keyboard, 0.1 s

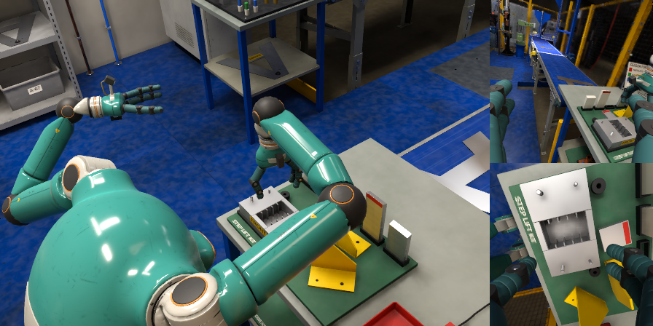R 10 874 943, 4 100 1, 92 -4 40, 79, tips 0 -49 146, 12 47 147, -12 48 147. L -306 734 1175, 98 6 19, 20 -19 -96, 126, tips 0 75 145, 12 -74 147, -12 -74 147. Base. Camera 1038, -5 64 77, 100 8 0

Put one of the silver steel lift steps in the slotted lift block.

R> d5 f2 w2 e8
